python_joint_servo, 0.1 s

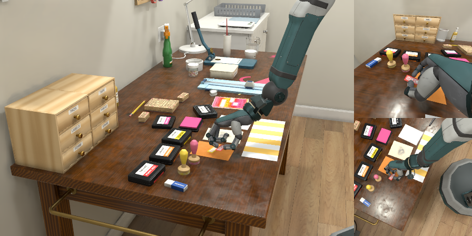R joints -75 77 85 -33 52, 199 643 36, -36 49 -79, 81 58 0, 7, tips 18 30 107, 18 60 108, 6 44 70. Torso joints 756. Camera -713 1205 606, 83 -38 -40, -42 -91 -1
arm.servo_j([-1.304, 1.347, 1.488, -0.578, 0.905])
arm.gripper.move(0.007)
arm.move_thumb(0.018, 0.030, 0.107)
arm.move_index(0.018, 0.060, 0.108)
arm.move_middle(0.006, 0.044, 0.070)
torso.move(0.756)

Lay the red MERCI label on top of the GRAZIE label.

arm.servo_j([-1.238, 1.364, 1.453, -0.541, 0.871])
arm.gripper.move(0.004)
arm.move_thumb(0.018, 0.031, 0.105)
arm.move_index(0.018, 0.057, 0.107)
